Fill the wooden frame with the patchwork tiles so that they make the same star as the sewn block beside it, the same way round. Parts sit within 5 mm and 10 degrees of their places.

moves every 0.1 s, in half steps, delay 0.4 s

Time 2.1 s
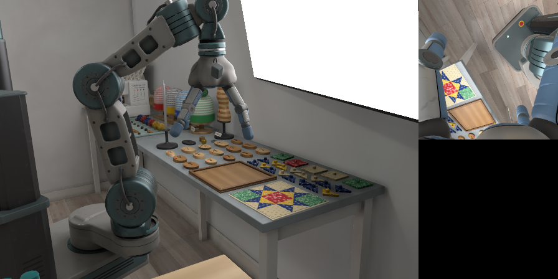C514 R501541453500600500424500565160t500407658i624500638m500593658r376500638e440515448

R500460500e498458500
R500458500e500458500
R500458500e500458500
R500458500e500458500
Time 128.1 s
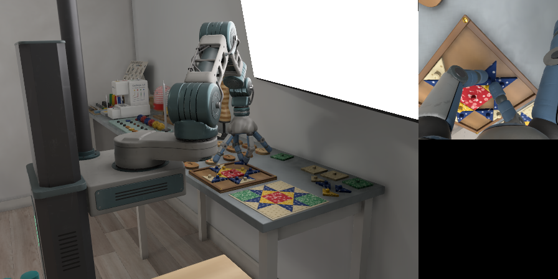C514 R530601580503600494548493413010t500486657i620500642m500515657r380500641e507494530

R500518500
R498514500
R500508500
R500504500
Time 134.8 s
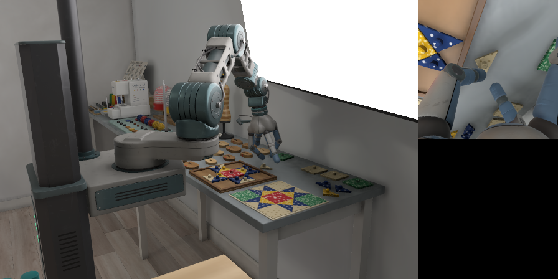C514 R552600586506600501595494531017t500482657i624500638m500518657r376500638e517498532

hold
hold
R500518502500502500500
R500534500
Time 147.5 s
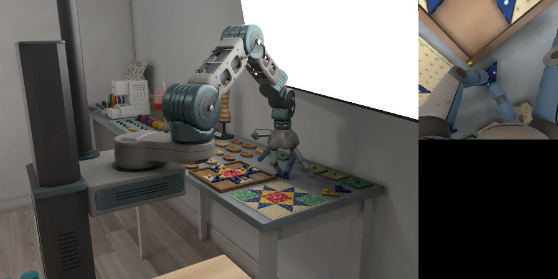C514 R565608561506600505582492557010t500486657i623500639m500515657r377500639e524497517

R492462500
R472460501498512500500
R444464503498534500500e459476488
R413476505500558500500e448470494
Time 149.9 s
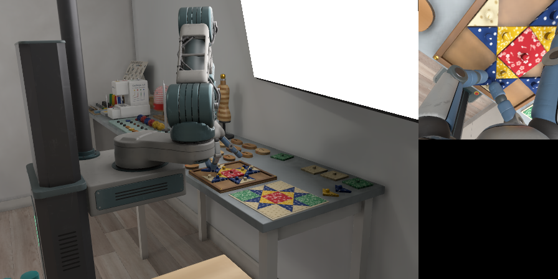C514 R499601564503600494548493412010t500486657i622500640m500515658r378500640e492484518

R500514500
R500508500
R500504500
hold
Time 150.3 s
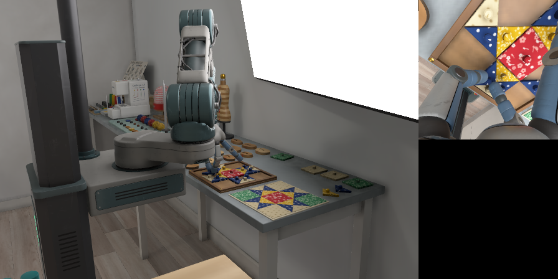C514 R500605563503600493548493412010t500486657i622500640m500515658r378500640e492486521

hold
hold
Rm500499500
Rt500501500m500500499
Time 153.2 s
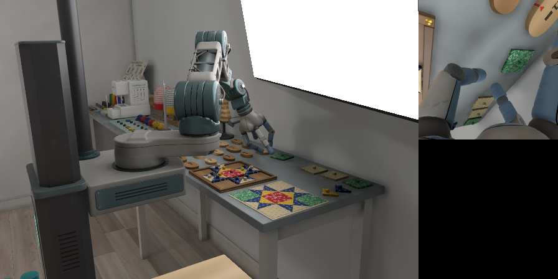C514 R561598610550585514582448525017t500482657i624500638m500518658r376500638e506501548

R516498511
hold
hold
hold
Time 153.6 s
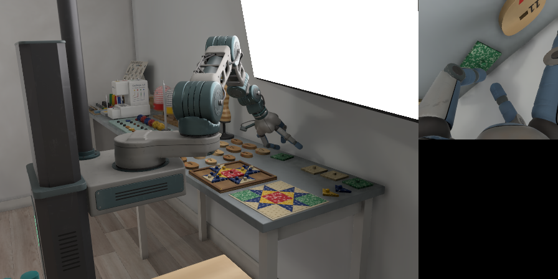C514 R573597619552579534565438544017t500482657i624500638m500518658r376500638e513504546

hold
R516520511e510524508
R530538519e520546520
R525538515
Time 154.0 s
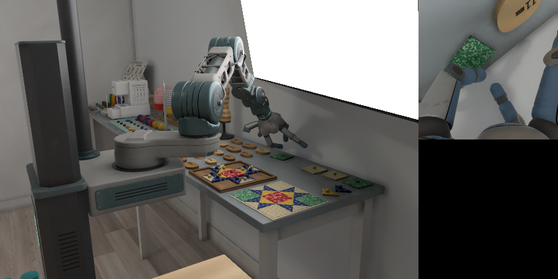C514 R574597619551578537563437545017t500482657i624500638m500518658r376500638e514504545

R507520507
R489506496
R480502490
R464502481
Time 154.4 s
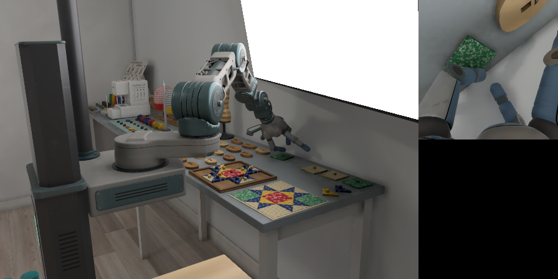C514 R579604622551578537563437545016t500482657i624500638m500518658r376500638e517510548

R448502475t500498501
R441500471
R442500473t500497502
R453502477
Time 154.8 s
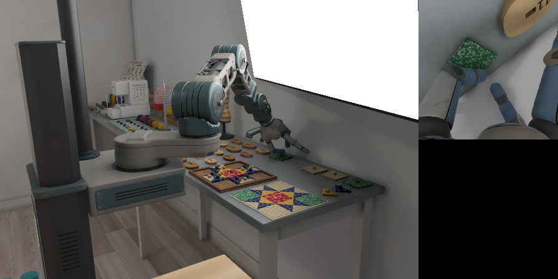C514 R573604619551578537563437545015t500484657i624500638m500518658r376500638e515509547

R468500484t500497501
R486494492498500500500
R496486499t500496501
R500484500494498509500t500499500
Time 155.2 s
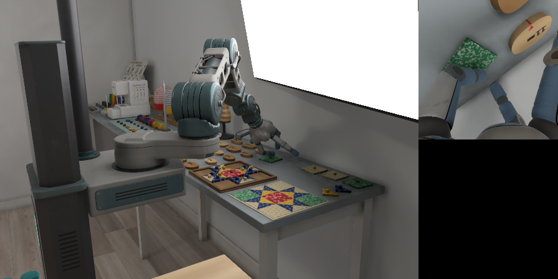C514 R562604614551577537563437545016t500483658i624500638m500518658r376500638e508504544

R498486498485498519500t500501500
R493488493478498531500
R486490491471496538500
R481494487466494543500
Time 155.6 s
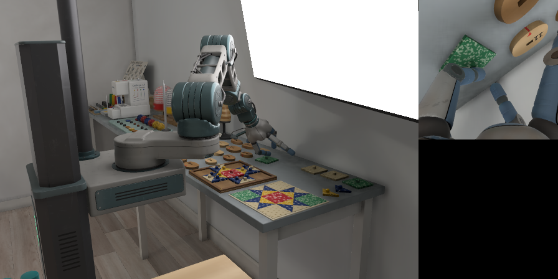C514 R561601613547581535565441548019t500480658i624500638m500518658r376500638e508502542

R482496489464494546500
R484498491469494541500
R490500492478496531500
R495500495487498517500
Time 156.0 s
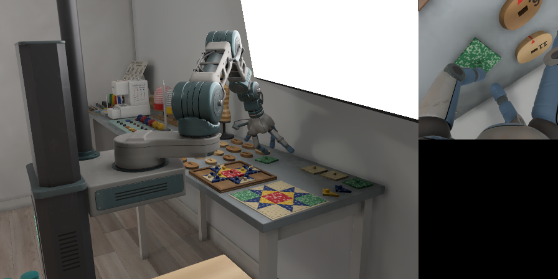C514 R558600611526595520575468558017t500481658i624500638m500518658r376500638e514500544

hold
hold
hold
R500508498t500490500m500510500
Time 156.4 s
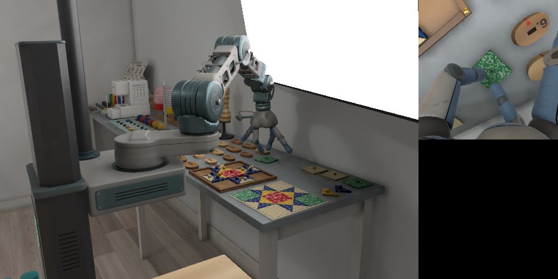C514 R555600609504600503577495563017t500481658i624500638m500518658r376500638e520504550

R500514498
R500520498
R500524500
R500526500
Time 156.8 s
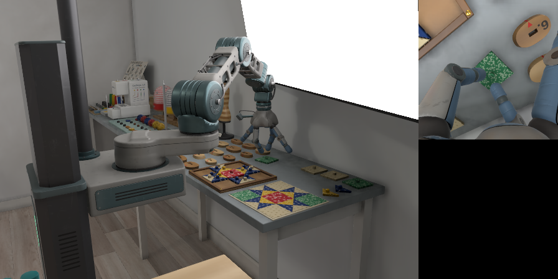C514 R554601609503600503577495564026t500477658i624500638m500522658r376500638e520504550

R500524500
R500518500e502514500
R500512500
R500506500
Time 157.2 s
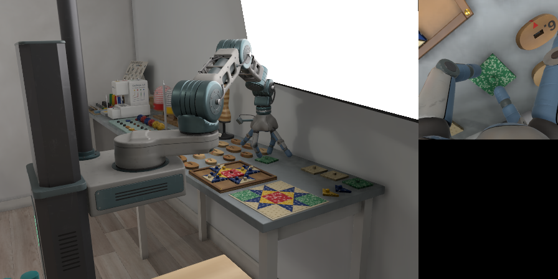C514 R554606609503600503577495563037t500472658i624500638m500528658r376500638e521507551

hold
Rt500500499m500501500
hold
Rt500506500m500495500
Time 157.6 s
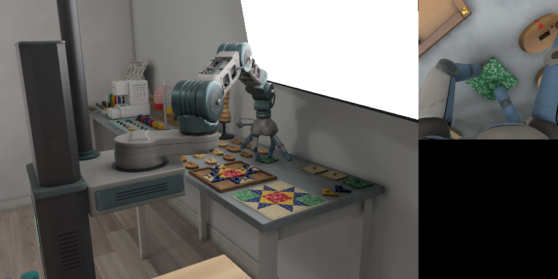C514 R554608609504600503577495563037t500472658i624500638m500528657r376500638e521509552

Rt500505500
Rt500505500
Rt500506500m500500499
Rm500500499
Rt500503498m500493497
Rt500509494i497500502m500480492r503500502
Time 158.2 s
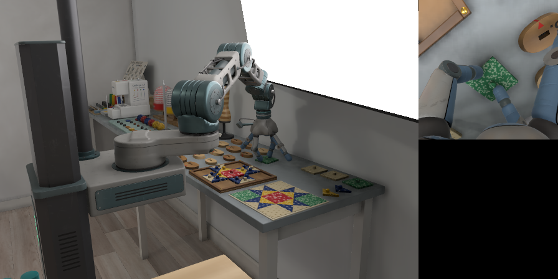C514 R554608609504600503577495563030t500476658i624500638m500525658r376500638e521509552

Rt500516490i494500505m500470485r506500505
Rt500519489i493500506m500469483r507500506
R500500500t500520489i493500505m500471484r507500505
R500496500i493500505r507500505
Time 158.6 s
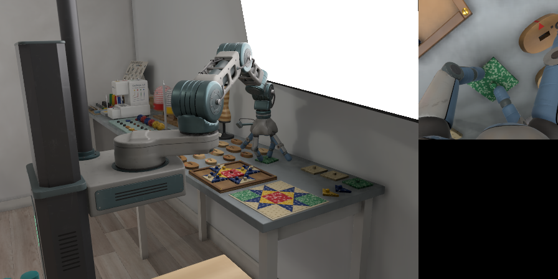C514 R554608609503600503577495564028t500478657i622500639m500525657r378500639e521509552

R500488500i493500505r507500505
R500478498i493500505r507500505
R495468497i493500505r507500505
R486460492i493500504r507500504
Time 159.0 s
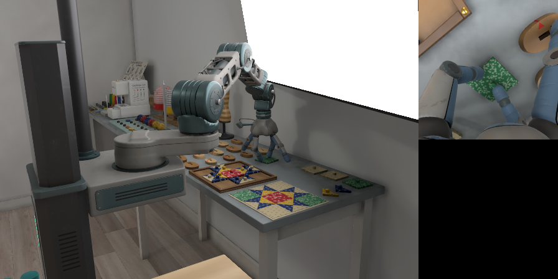C514 R554608609503600503577495564027t500478657i614500646m500524657r386500646e521509552

R466462480500502500500i493500504r507500504
R442470466498504500500i492500504r508500504
R420484455498506500500i492500504m500471484r508500504
R406494447500508500500
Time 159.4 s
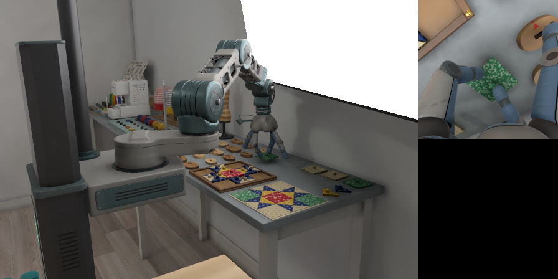C514 R552601608504600503577495563027t500478657i606500651m500524657r394500651e520504549

R401498442500508502500e454456450
R399498440498508502500e454466450
R399500442498508502500
R399500442500508500500
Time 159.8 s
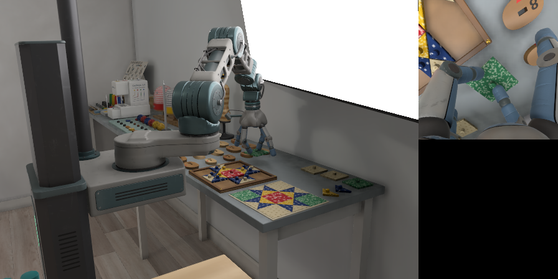C514 R538598599504600503580495560027t500478657i598500655m500524657r402500655e511494541

R401500444500508500500
R401500444498508502500
R408502447498508502500
R417504451498508500500
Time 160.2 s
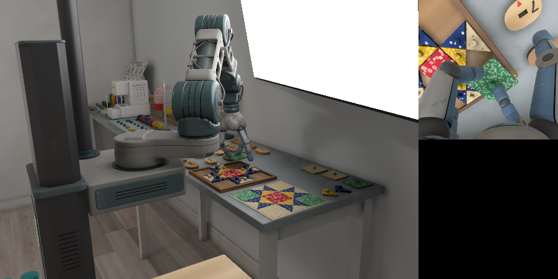C514 R514598585505600503584495555027t500478657i597500656m500524657r403500656e501486531

R438512463498506500500
R459518477498504502500
R482514489
hold
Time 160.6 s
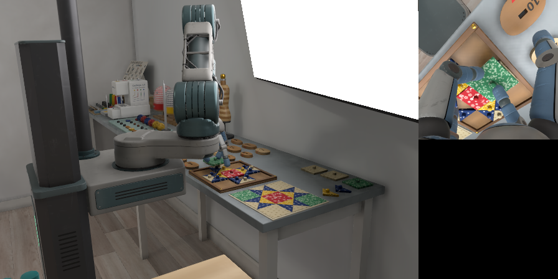C514 R495599575505600502587495549027t500478657i597500656m500524657r403500656e492481524

R500500498500500500500
R500498500
hold
hold
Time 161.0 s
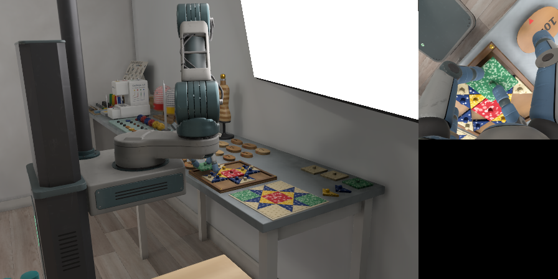C514 R491601572504600502588496548027t500478657i597500656m500524657r403500656e490481524

hold
R498512500498500498500
R498522502
R498524502498500498500
R500520500
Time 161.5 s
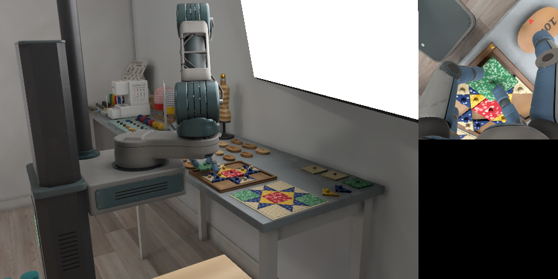C514 R491601572504600502588496548027t500478657i597500656m500524657r403500656e490481524

R500514500
R500508500
hold
hold
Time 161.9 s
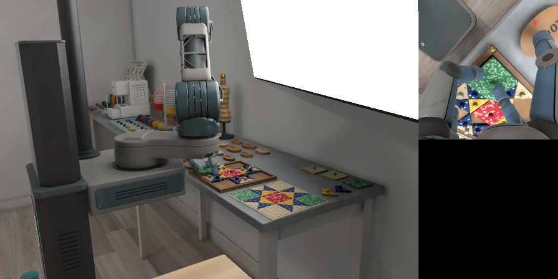C514 R491606573505600500587496548027t500478657i597500656m500524657r403500656e489483528

hold
hold
hold
hold
R500500498
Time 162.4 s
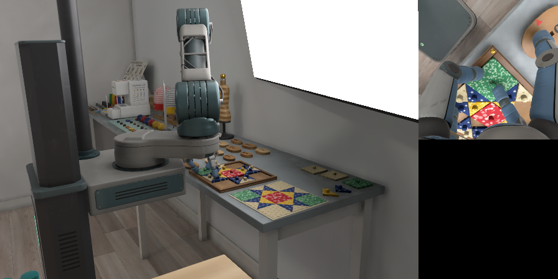C514 R491606572505600500587495548027t500478657i597500656m500524657r403500656e489484529

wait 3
Rt500510495m500484493
Rt500501500m500501500
Rt500498500m500502500
Rt500497500m500504500
hold
Rt500497500i506500497m500502500r494500497
Rt500498500i516500491r484500491
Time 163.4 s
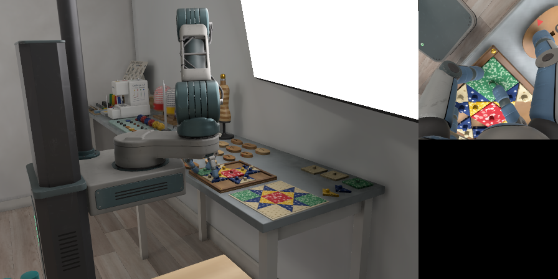C514 R491606572505600500587495548029t500477657i597500656m500525657r403500656e489484529

Rt500498500i518500489r482500489
R500494500i517500489r483500489
R500486500i512500491r488500491
R504474499i509500493r491500493
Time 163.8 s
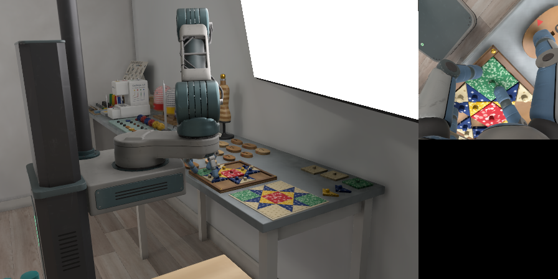C514 R491606572505600500587495548036t500473657i606500651m500528657r394500651e489484529

R510464500
R513468502i503500497r497500497
R508484500
Ri501500499r499500499
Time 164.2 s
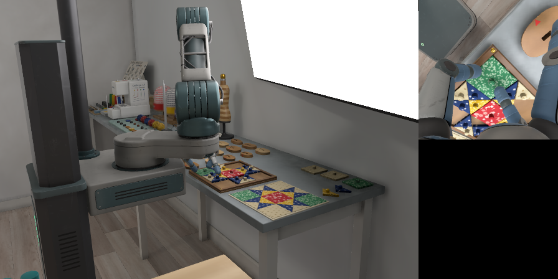C514 R491603572505600500587495548037t500472657i620500641m500528657r380500641e489482527

hold
hold
R533492502503502495500t500510500m500490500
R569486501506502491500t500504498i499500500m500493497r501500500
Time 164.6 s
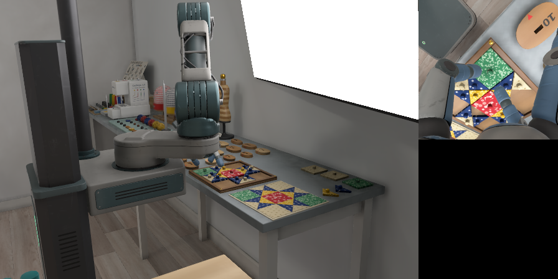C514 R493599572505600500587495548037t500472657i624500639m500528657r376500639e490480524

R600488501508502486500t500503500i500500499m500497500r500500499e524500477
R615496502509504482500t500504501m500496501e526506485
R619500503510504480500t500502501i501500499m500499501r499500499e527508491
R620500501510504480500t500504500m500497500e527510493
R620500501510504480500t500507497i500500501m500490496r500500501
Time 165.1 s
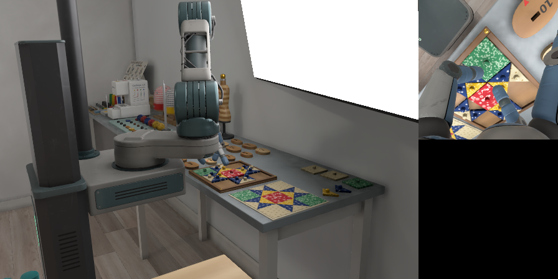C514 R506597573511599504588489547025t500477656i623500639m500521656r377500639e493480522

R620500501510504480500t500501500m500499500
R619502503510502480500t500506497i498500502m500491496r502500502
R619502503512502479500t500498501i499500500m500502501r501500500
R620500501512504479500t500503499i498500502m500494498r502500502
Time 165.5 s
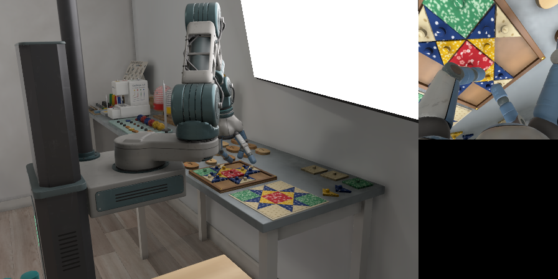C514 R531597573524596510586473543017t500482657i624500638m500518657r376500638e500482520

R620500501510504480500t500506497i493500506m500490495r507500506
R619502505510504480500t500498501i501500499m500504502r498500499
R619502503510504480500
R611500503510504480500t500494503i505500496
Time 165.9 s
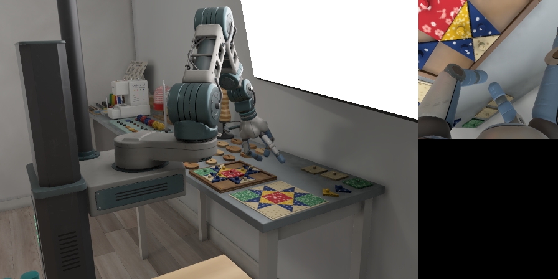C514 R557597574538591517582459539010t500484656i623500639m500514655r377500639e508486521

R600500503510502480500
R578500505509502484500m500502501e528530499
R556500503506502489500
R529500502
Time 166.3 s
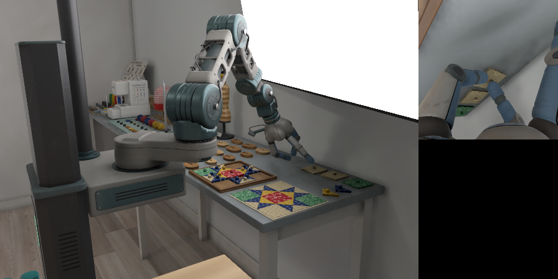C514 R582597574551584521577445533014t500483657i623500639m500516656r377500639e517492522

R511500502501500496500
hold
hold
hold
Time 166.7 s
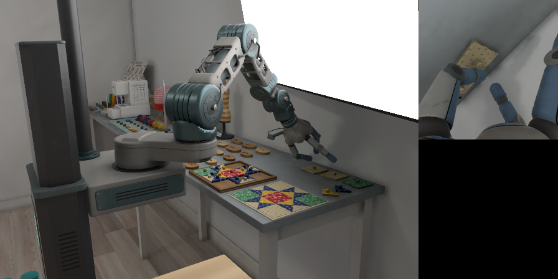C514 R595597575557578523573438530016t500482657i624500638m500518657r376500638e522497522

hold
R498500500
hold
hold
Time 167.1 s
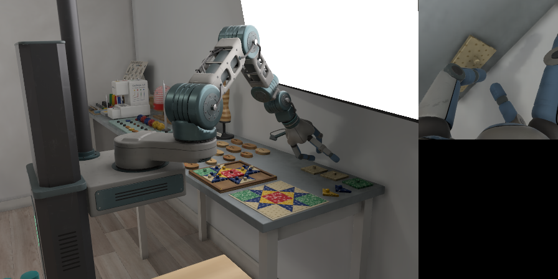C514 R595597575558578524572437530016t500482657i624500638m500518657r376500638e522497522

hold
R520520506
R534538510
R528538509
R509520502
R489506498
R473504497
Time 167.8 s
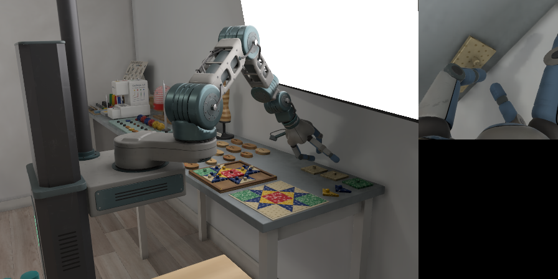C514 R599601576558578524572437530016t500482657i624500638m500518657r376500638e525500525

R449502498
R428500498t500498501
R418500498t500497502
R418500498
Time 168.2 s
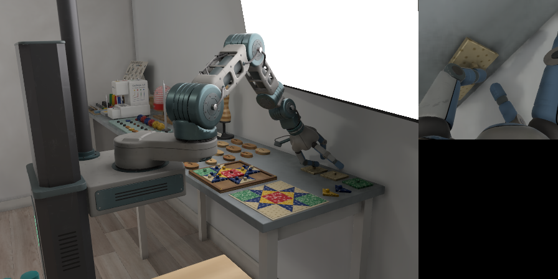C514 R599604576558578524572437530015t500483657i624500638m500518657r376500638e525502526

R420502495
R422502497t500497501
R436502498e463492499
R455500499t500496501
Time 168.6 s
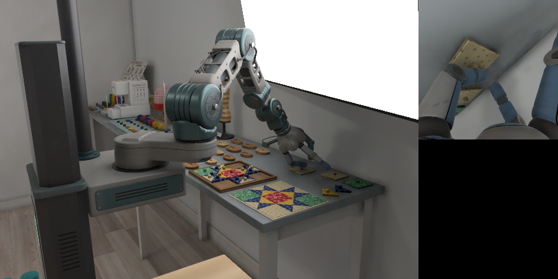C514 R582604576559577524571437530015t500483657i624500638m500518657r376500638e516497527

R479494498
R496488499498500502500
R500484500496498511500
R498486498492496522500t500501500
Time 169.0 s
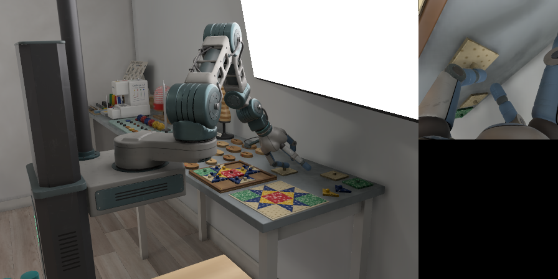C514 R569604575559577524571437530016t500483657i624500638m500518657r376500638e508495527

R491488498485494536500t500502499
R483492495480492545500
R478494494477490551500
R478496494475490552500
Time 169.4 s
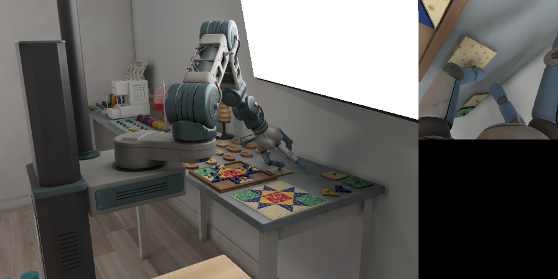C514 R567601575554581523574441532019t500480658i624500638m500518657r376500638e509491524

R483498495478492545500
R487498496482494534500
R493500497490496520500
hold
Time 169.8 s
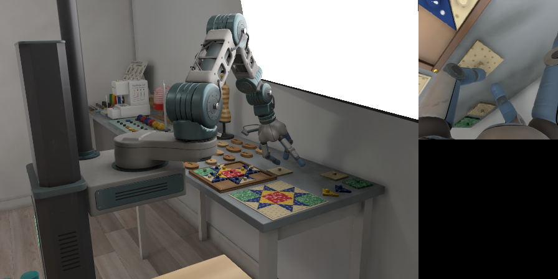C514 R563600573524596512586473543017t500482657i624500638m500518657r376500638e517490522

hold
R500498500
R500500500t500494500m500507500
R500506498t500490500m500511500
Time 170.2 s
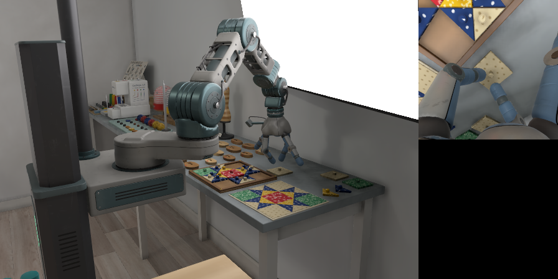C514 R560600572504600502588496548017t500482657i624500638m500518657r376500638e522492525

R500514498
R500520498
R500524498m500502500
R498526500
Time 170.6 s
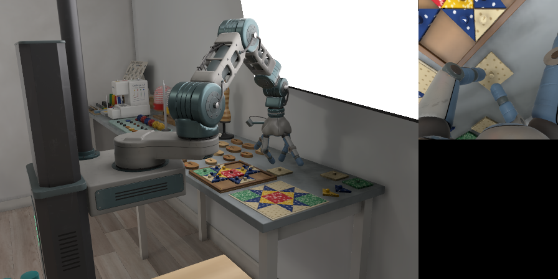C514 R560601572504600502588496548027t500477657i624500638m500523657r376500638e522492525

R500526500
R500518500
R500512500
hold
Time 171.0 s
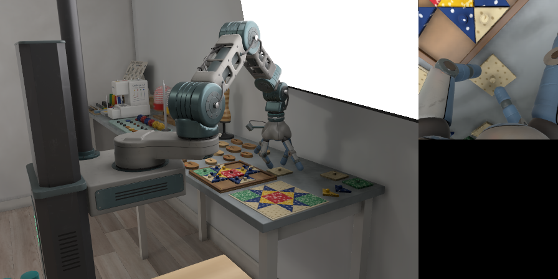C514 R560605572504600502588496548037t500472657i624500638m500528657r376500638e523495527

R500502500
hold
hold
hold
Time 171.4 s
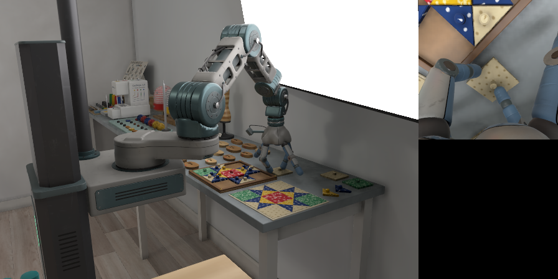C514 R560608572504600502588495548037t500472657i624500638m500528657r376500638e524496528

Rt500504500m500496500
hold
Rt500504500m500496500
Rt500505500m500496500
Rm500501500
Rt500505500
Rt500506497i499500501m500488495r501500501
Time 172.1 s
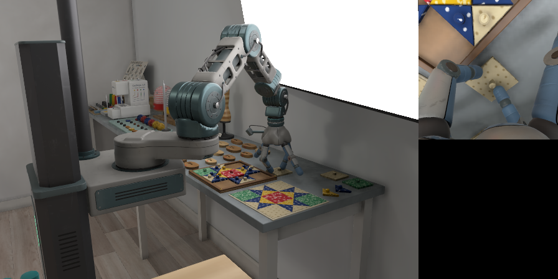C514 R560608572504600502588495548031t500475657i624500638m500526657r376500638e524496528

Rt500512493i496500504m500477489r504500504
Rt500518489i493500506m500468482r507500506
R500500500i493500506m500470484r507500506
R500496500i493500506r507500506
R500488500i493500505m500472485r507500505
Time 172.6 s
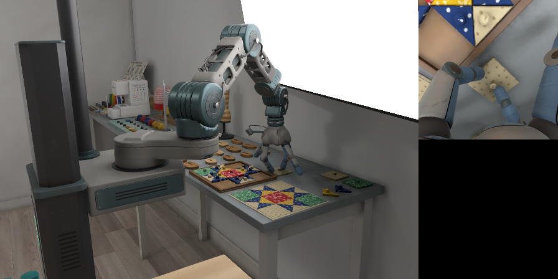C514 R560608572504600502588496548028t500479657i624500638m500526657r376500638e524496528

R500478500i493500505r507500505
R495468497i493500505r506500504
R486460492i493500505r507500505
R466462480
